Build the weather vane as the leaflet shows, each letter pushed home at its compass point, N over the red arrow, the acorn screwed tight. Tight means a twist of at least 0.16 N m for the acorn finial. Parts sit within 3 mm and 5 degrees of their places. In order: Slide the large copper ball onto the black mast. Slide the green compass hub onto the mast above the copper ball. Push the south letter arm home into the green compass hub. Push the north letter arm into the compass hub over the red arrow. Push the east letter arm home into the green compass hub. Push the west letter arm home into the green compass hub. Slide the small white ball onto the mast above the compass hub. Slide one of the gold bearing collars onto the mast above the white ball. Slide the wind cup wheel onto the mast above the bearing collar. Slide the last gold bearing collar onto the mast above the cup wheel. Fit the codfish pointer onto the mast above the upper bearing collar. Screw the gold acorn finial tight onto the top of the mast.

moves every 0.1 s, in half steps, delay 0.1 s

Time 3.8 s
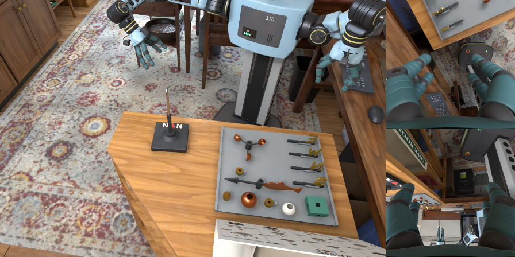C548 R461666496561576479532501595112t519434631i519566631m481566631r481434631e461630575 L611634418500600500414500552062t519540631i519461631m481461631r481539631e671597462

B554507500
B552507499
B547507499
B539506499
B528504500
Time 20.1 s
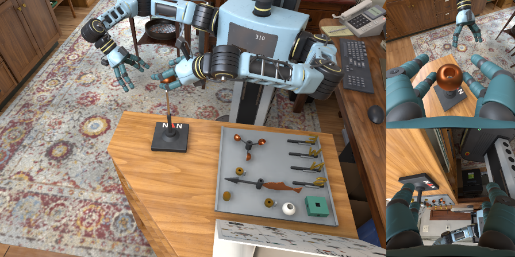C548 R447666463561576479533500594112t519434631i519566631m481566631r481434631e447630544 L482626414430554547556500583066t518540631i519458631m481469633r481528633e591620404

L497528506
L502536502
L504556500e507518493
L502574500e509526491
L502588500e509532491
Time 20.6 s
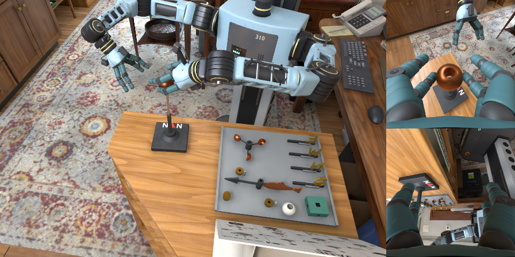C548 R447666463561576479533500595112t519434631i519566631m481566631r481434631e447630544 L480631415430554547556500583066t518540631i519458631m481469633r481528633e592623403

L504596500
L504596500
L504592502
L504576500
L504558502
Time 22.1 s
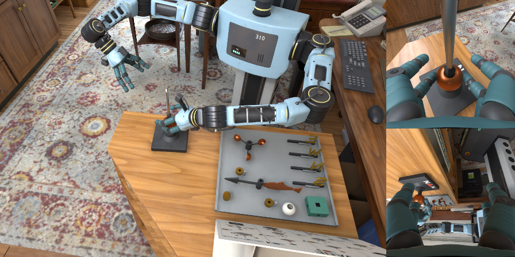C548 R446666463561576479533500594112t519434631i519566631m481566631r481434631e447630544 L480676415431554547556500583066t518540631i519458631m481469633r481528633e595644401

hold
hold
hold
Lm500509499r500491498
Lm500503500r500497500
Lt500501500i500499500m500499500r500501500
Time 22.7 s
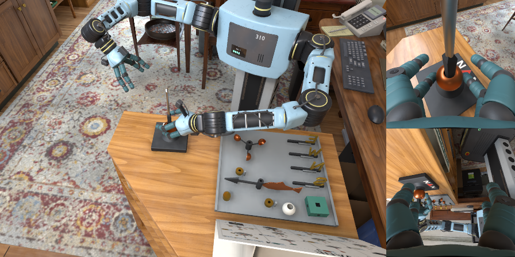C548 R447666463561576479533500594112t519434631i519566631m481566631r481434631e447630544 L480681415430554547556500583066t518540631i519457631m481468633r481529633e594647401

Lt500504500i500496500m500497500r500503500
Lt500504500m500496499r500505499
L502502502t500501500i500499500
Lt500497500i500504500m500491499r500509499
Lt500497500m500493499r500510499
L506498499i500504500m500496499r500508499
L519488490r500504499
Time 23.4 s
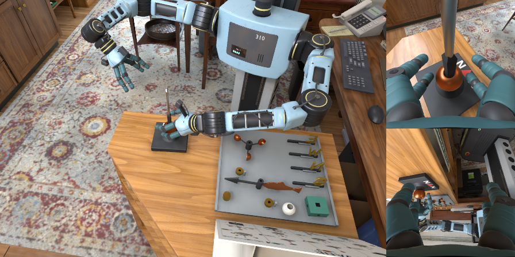C548 R446666463561576479533500595112t519434631i519566631m481566631r481434631e447630544 L480681415430554547556500583067t518541631i519457631m481460632r481538632e594647401

L535476478r500501499
L546468471
L546468471r500499500
L533476480
hold
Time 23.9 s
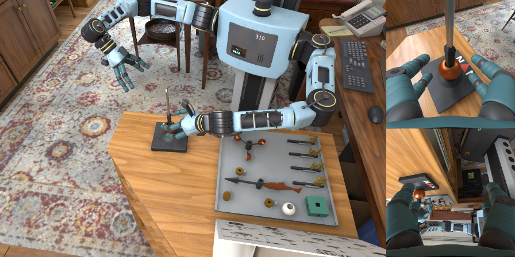C548 R447666463561576479533500595112t519434631i519566631m481566631r481434631e447630544 L486677411430554547556500583065t518540631i519459631m481459632r481541631e600645399

L508496497
hold
hold
hold
hold
L539502481500494500500t500502500i500499500m500499500r500502500e537490492
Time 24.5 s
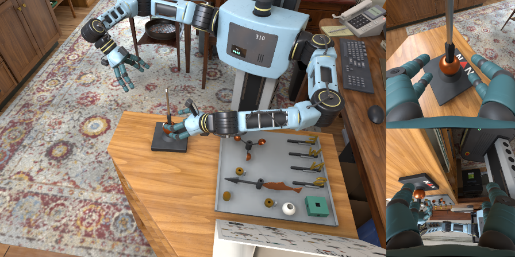C548 R447666463561576479533500595112t519434631i519566631m481566631r481434631e447630544 L488675410430554547556500583065t518540631i519459631m481459632r481540631e602645399

L576502457500490500500e576492491
L609502437500486500500e604488491
L623500430500484500500
L628502429500484500500
L628502427502484500500
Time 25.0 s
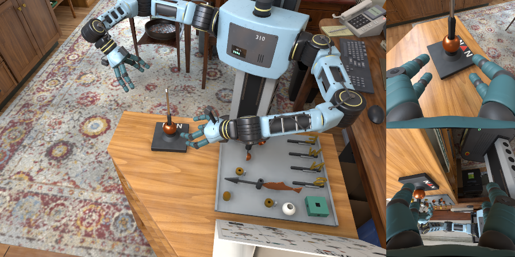C548 R447666463561576479533500595112t519434631i519566631m481566631r481434631e447630544 L505675400427554541549501587067t518542631i519459631m481458632r481542631e616643397

L628504427502484500500
L630502425502484500500e600492526
L630504425500484498500
L630502425500484500500
L630504427500484500500
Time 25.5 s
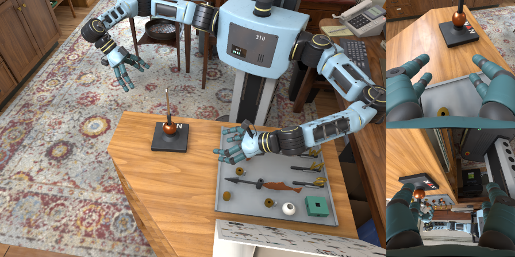C548 R447666463561576479533500595112t519434631i519566631m481566631r481434631e447630544 L533675383422554531537500593067t518542631i519459631m481458632r481542631e643643403

L630502427500482500500
L630502427500482498500
L628502425500484498500
L628502425500484500500
L628502425500484500500
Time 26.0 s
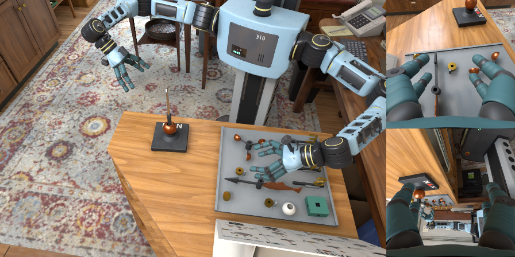C548 R447666463561576479533500594112t519434631i519566631m481566631r481434631e447630544 L556675369419554523527500596067t518542631i519459631m481458632r481542631e654643410

L630502427500482500500
L630502427500482500500
L630502427500482500500
L628502427500482498500
L621502430500484498500e502494500
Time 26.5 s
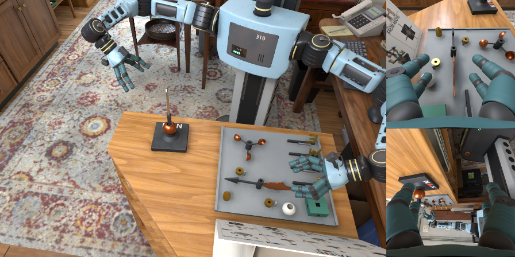C548 R447666463561576479533500594112t519434631i519566631m481566631r481434631e447630544 L582675354417554513515500599067t518542631i519459631m481458632r481542631e661642416

L611504435500484498500e493496493
L578502455e493494493
L543502477
hold
hold
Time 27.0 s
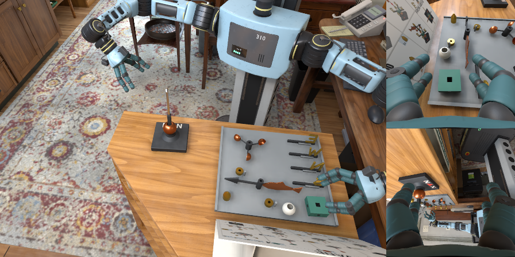C548 R447666463561577479533500594112t519434631i519566631m481566631r481434631e447630544 L599675343416554506507500600067t518542631i519459631m481458632r481542631e661641415

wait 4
L498500500
hold
hold
hold
L502500502
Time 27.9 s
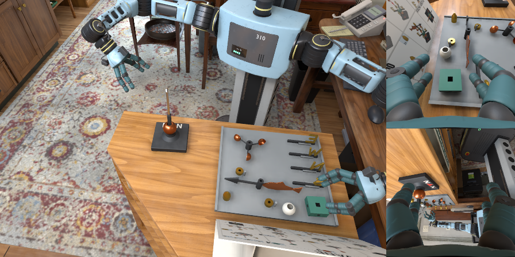C548 R447666463561577479533500595112t519434631i519566631m481566631r481434631e447630544 L599675343416554506507500600067t518542631i519459631m481458632r481542631e660641415

hold
L500504502
L498524504
L494546503
L489560505
L490564503
L492556503
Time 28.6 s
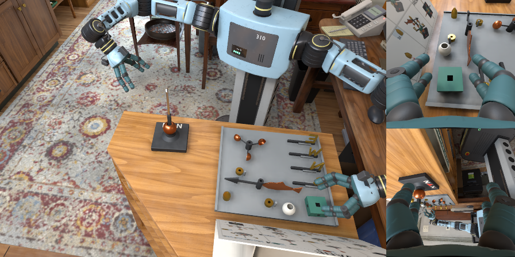C548 R447666463561577479533500594112t519434631i519566631m481566631r481434631e447630544 L598682343416554506507500600067t518542631i519459631m481458632r481542631e660642415

L494546503
L496528503
hold
L500506502
hold
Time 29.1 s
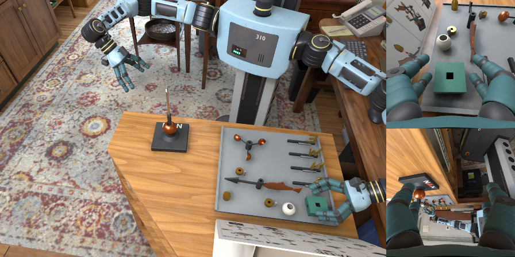C548 R447666463561577479533500595112t519434631i519566631m481566631r481434631e447630544 L597689344416554506507500600067t518542631i519459631m481458632r481542631e659645414

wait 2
Lm500515500r500486500
Lm500510502r500490502
Lm500512500r500488500
Lm500513499r500488500
Lm500515498r500486499
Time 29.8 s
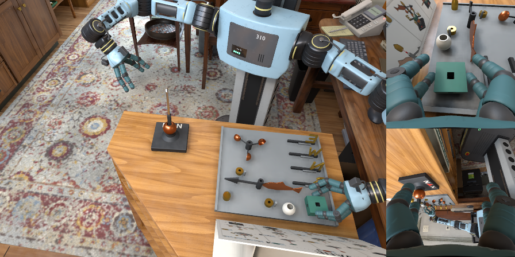C548 R447666463561577479533500595112t519434631i519566631m481566631r481434631e447630544 L597689344416554506507500600067t518542631i519459631m481466633r481534632e659645414

Lr500487499
hold
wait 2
L500474502
L500446504
L489416509
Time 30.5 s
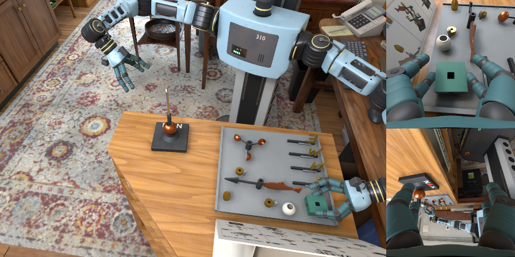C548 R447666463561577479533500595112t519434631i519566631m481566631r481434631e447630544 L597686343416554506507500600067t518542631i519459631m481467633r481534633e659644414

L475404519
L449404534
L425414549
L406424563
L395428570
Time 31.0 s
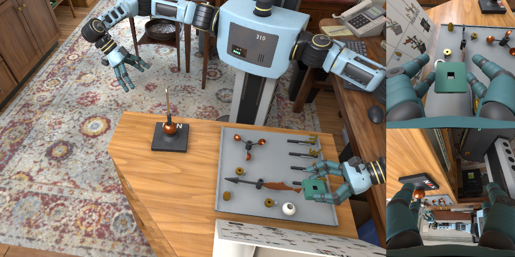C548 R447666463561577479533500595112t519434631i519566631m481566631r481434631e447630544 L588670349417555506507500600067t518542631i519459631m481467633r481534633e662640417

L393432571500500502500
L391432571
Re500500498 L390434573e484486484
L390432573e477486477
L390434573e467484472
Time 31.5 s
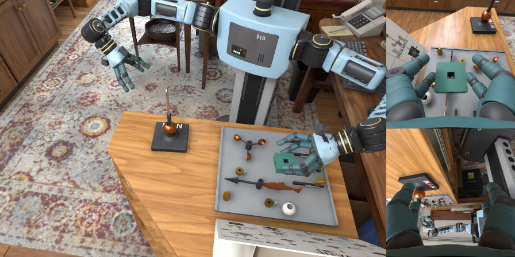C548 R447666463561577479533500595112t519434631i519566631m481566631r481434631e447630543 L566656363416555505506500600067t518542631i519459631m481467633r481534633e663638417

L390434573e460482467
L391434571
L391434571
L391434571
L391434571
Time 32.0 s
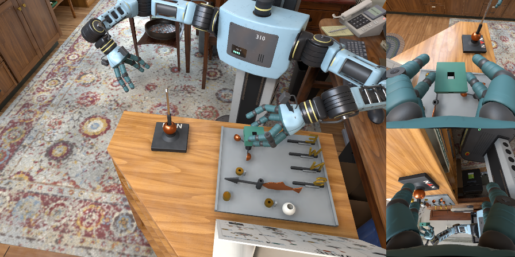C548 R447666463561577479533500595112t519434631i519566631m481566631r481434631e447630544 L543642377416555505506500600067t518542631i519458631m481467633r481534633e655635410

L392434573
L390436573e414454465
L388442575e407448470
L386450575e400448476
L386460577e395448483
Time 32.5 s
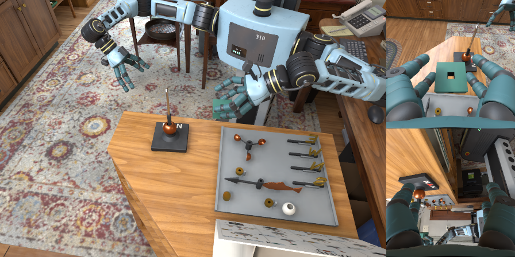C548 R447666463561577479533500595112t519434631i519566631m481566631r481434631e447630544 L520629391416555506507500600067t518542631i519458631m481467633r481534633e639627403

L384468576e392450491
L382480578e387454498
L382490578e387460504
L386502575e390466511
L397508568500500502500e399472516
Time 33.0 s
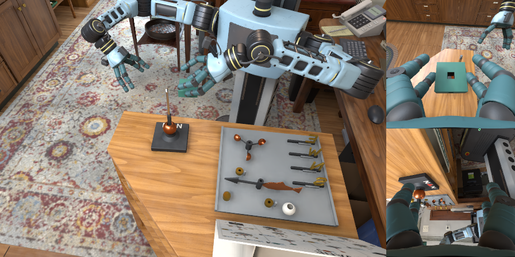C548 R446666463561576479533500595112t519434631i519566631m481566631r481434631e447630544 L495624407417555506507500600067t518542631i519458631m481467633r481534633e617618400

L430510548e430482514
hold
hold
hold
hold
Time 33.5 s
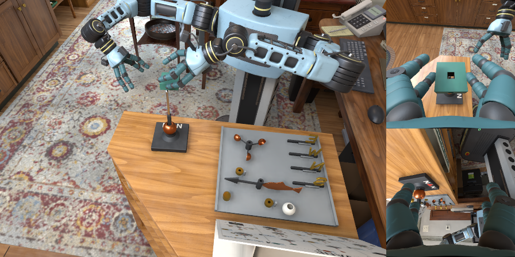C548 R446666463561576479533500595112t519434631i519566631m481566631r481434631e447630544 L483625414416554506507500600067t518542631i519458631m481467633r481535633e604614402

hold
hold
hold
L506500501
hold
hold
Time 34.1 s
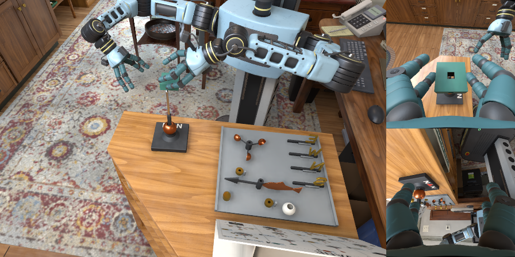C548 R446666463561576479533500594112t519434631i519566631m481566631r481434631e447630544 L483625414416554506507500600067t518542631i519458631m481467633r481535633e604614402

hold
L492504499500502502500
L484508496502502502500
L482516498502502502500
L488522499502502502500
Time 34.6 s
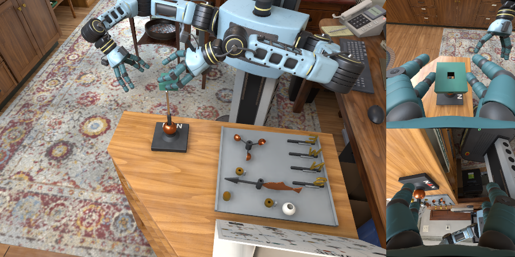C548 R447666463561576479533500594112t519434631i519566631m481566631r481434631e447630544 L482625414416554507508500600067t518542631i519458631m481467633r481535633e603615402

L496530501
L502540500
L504560500
L504580500e505524493
L504594502e505526493
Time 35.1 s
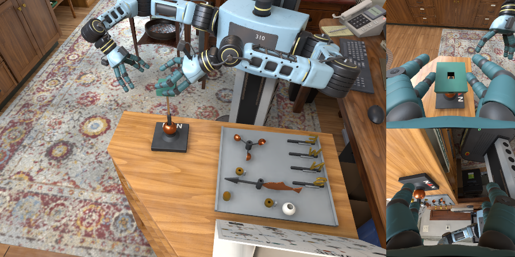C548 R447666463561576479533500595112t519434631i519566631m481566631r481434631e447630544 L480632414415553508508499600067t518542631i519458631m481467633r481535633e602618401

L504600500e503530492
L504596502e501532492
L504590502e497530494
L504572502
L504556502
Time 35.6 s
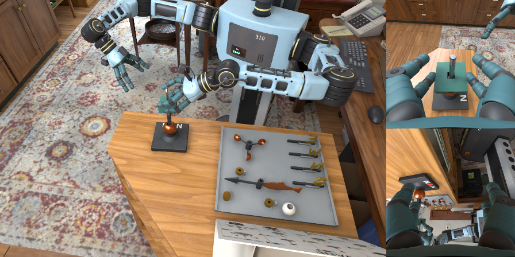C548 R446666463561576479533500594112t519434631i519566631m481566631r481434631e447630544 L480651414415553508508499600067t518542631i519458631m481467633r481535633e603625400

L504544502
L504546500
L504554500
L504562500
L502556500
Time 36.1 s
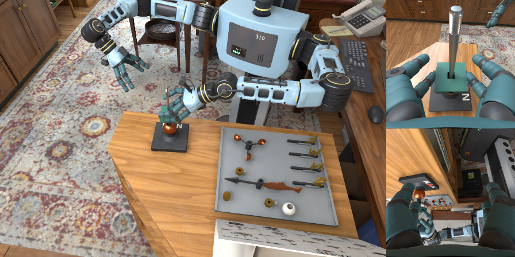C548 R446666463561576479533500594112t519434631i519566631m481566631r481434631e447630544 L480663414415553508508499600067t518542631i519458631m481467633r481535633e603631399

L504544502e496512500
L502524502
hold
hold
hold
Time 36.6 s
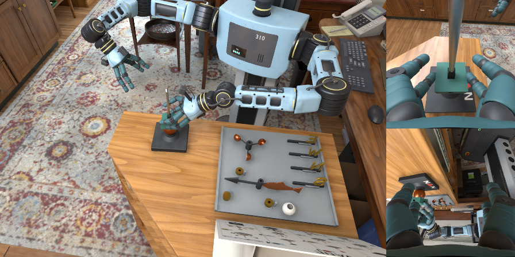C548 R446666463561576479533500595112t519434631i519566631m481566631r481434631e447630544 L480670414415553508508499600067t518542631i519458631m481467633r481535633e602633399

Lm500510499r500490499
Lm500503500r500497500
Lt500501500i500499500m500499500r500501500
Lt500504500i500496500m500497500r500503500
Lt500505500i500495500m500496500r500505500
Lt500501500i500498500
L506500501t500498500m500491499r500508499
L522490499t500498500i500501500m500491499r500506499
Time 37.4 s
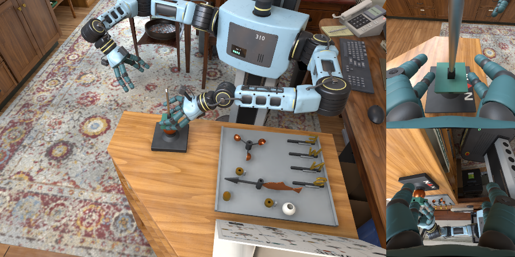C548 R446666463561576479533500594112t519434631i519566631m481566631r481434631e447630544 L480670414416553508508499600074t518546631i519455631m481463633r481540633e602632399

L541478497m500493498r500504498
L555470497m500497499
L557468497r500500499
L540478499
L522488501
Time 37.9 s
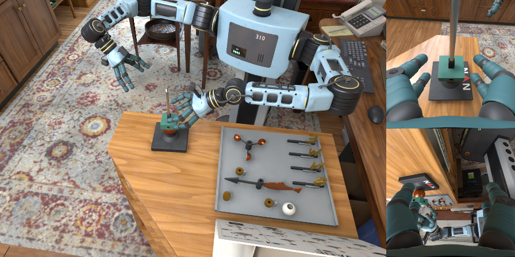C548 R447666463561576479533500595112t519434631i519566631m481566631r481434631e447630544 L488665413415553507508499600072t518544631i519456631m481455632r481544631e610631398

hold
hold
Lm500501500
hold
L519504492499512496500t500489500i500512500m500511500r500489500
L543508477497532490500
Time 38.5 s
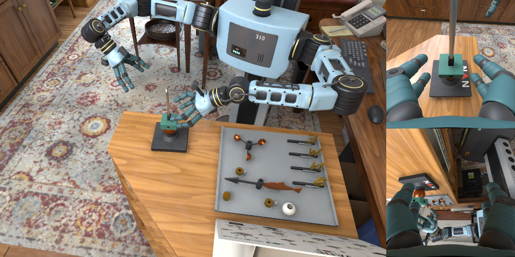C548 R447666463561576479533500595112t519434631i519566631m481566631r481434631e447630544 L490664413416553508509499600071t518544631i519456631m481456632r481544631e613630398

L569508464496552483500t500489500i500512500m500511500r500489500
L588508458494568479500t500488500i500512500m500512500r500488500
L596508457493580479500t500488500i500512500m500512500r500488500
L600508458491584479500t500487500i500512500m500513500r500487500
Re499500496 L602508458488586480500t500497499i500504499m500505499r500496499e480504500
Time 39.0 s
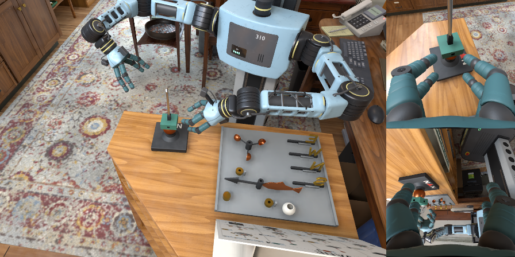C548 R447666463561576479533500594112t519434631i519566631m481566631r481434631e447630544 L503666406429563531540500592037t518526632i519473631m481472632r481528632e618637397

L602508458486584482500t500489497i500516495m500517495r500484495e472488501
L602508456482584484500t500497499i500503499m500504499r500496499
L602510456480584483500t500489496i500516494m500516494r500483494
L602510456478584485500t500500501i500500501m500500501r500500501
L602510456475582487500t500493498i500511496m500512496r500489496
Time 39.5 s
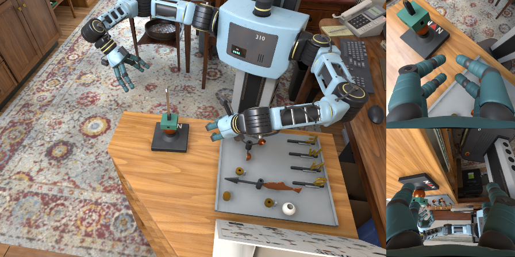C548 R447666463561576479533500595112t519434631i519566631m481566631r481434631e447631544 L526668397468576556587501549007t518512629i519489628m481489628r481511628e613636397

L602510456473582491500t500505502i500493503m500493503r500507503
L604512456473582493500t500505502i500493503
L604512458472582497500e510472501
L604512458472582499500t500502501e526458503
L604512458473582503500e538450505
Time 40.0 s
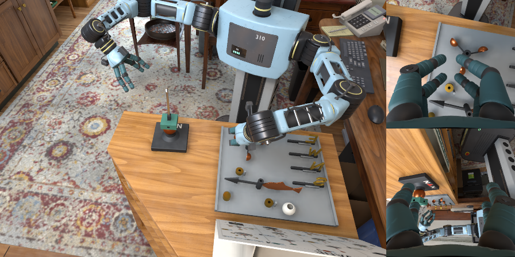C548 R447666463561576479533500595112t519434631i519566631m481566631r481434631e447631544 L544670389499586551600501500016t518517631i519484630m481485630r481515630e612634397

L604512456473584505500e551452508
L606512457475582507500e563464510
L606512457476582511500e577476513
L608512459478582513500e589490517
L608512459480582516500e594500522
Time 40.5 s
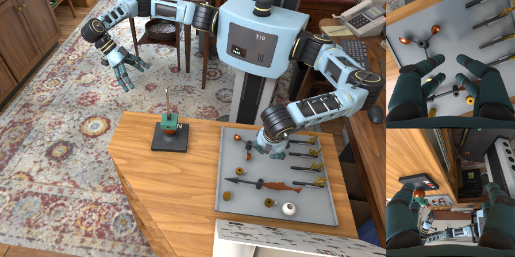C548 R446666463561576479533500595112t519434631i519566631m481566631r481434631e447631544 L565673380518594530584501445018t518517631i519483631m481483631r481517631e624626399

L608512459482582518500e601510529
L606514459483582520500e601516534
L606514459487582523500e602520543
L606514459489582523500
L606512459493580523500
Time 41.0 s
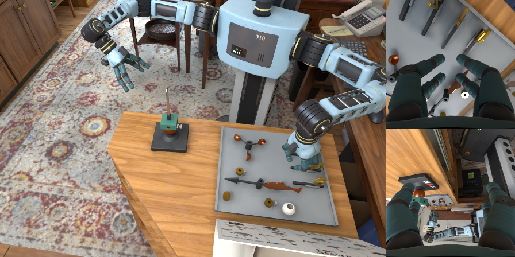C548 R447666463561576479533500595112t519434631i519566631m481566631r481434631e447631544 L589675370513599506535501406018t518517631i519483631m481483631r481517631e649629407

L604512458495578524500
L589510465498568520500
L559508477498546514500
hold
hold
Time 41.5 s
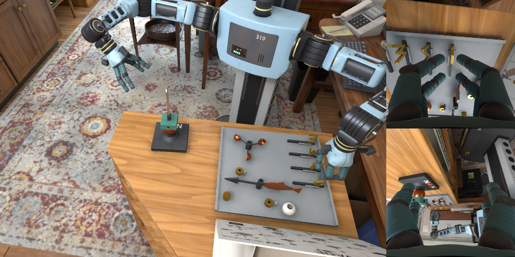C548 R447666463561576479533500595112t519434631i519566631m481566631r481434631e447631543 L606677363500600500489500401018t518517631i519483631m481483631r481517631e661634415

L502502500
hold
L502502502
L502516502
L500534502
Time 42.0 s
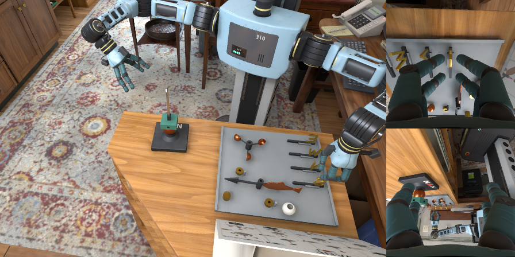C548 R447666463561576479533500595112t519434631i519566631m481566631r481434631e447631543 L607677362499600500487500401018t518517631i519483631m481483631r481517631e661634416

L500550504
L500558504
L501556504
L502552502
L502542502498500498500
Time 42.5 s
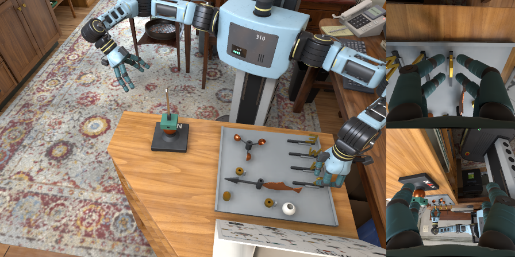C548 R447666463561576479533500595112t519434631i519566631m481566631r481434631e447631544 L606687363500600500487500401018t518517631i519483631m481483631r481517631e662635416

L500536502
L500524502
hold
L502506502
hold
